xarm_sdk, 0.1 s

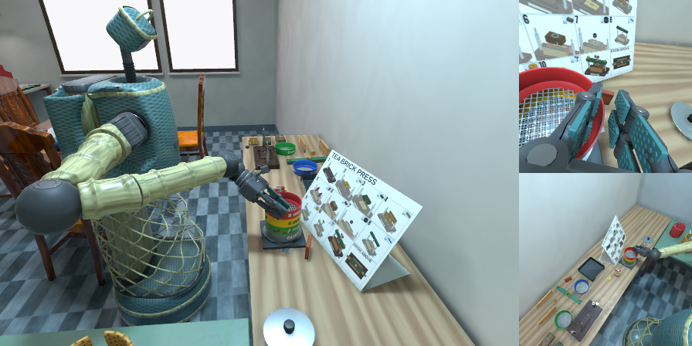R 671 -434 157, 78 -27 -57, -33 -94 0, 21. Camera 634 -1196 689, -4 89 -46, 100 4 -1
arm.set_servo_cartesian([671.2, -434.3, 156.6, 179.8, -55.4, -19.2])
arm.set_gripper_position(156)

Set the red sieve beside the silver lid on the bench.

arm.set_servo_cartesian([671.9, -433.6, 155.2, 179.8, -55.4, -19.1])
